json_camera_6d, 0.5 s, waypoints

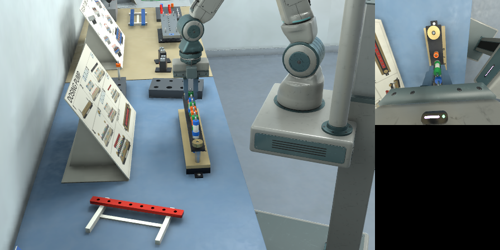R 11 -94 1663, 1 88 47, 100 -4 6, 17. Base. Camera 844, -1 -88 -48
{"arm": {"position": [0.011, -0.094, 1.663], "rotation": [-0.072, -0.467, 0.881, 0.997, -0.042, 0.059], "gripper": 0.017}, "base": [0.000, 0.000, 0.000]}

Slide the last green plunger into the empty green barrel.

{"arm": {"position": [0.012, -0.086, 1.667], "rotation": [-0.072, -0.468, 0.881, 0.997, -0.040, 0.060], "gripper": 0.000}, "base": [0.000, 0.000, 0.000]}
